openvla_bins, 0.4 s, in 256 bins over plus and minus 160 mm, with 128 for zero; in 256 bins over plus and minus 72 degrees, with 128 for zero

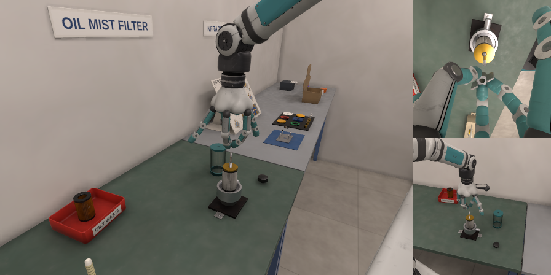R 62 10 637, -1 92 40, 28 39 -88, 13, tips 0 -14 146, 94 -30 142, 9 12 146, -8 12 146, -98 -31 142. Base. Camera 483, 1 -91 -40

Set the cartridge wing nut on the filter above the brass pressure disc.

133 134 135 128 130 128 0 128 128 128 128 128 128 128 128 128 128 128 128 128 128 128 128 128 128
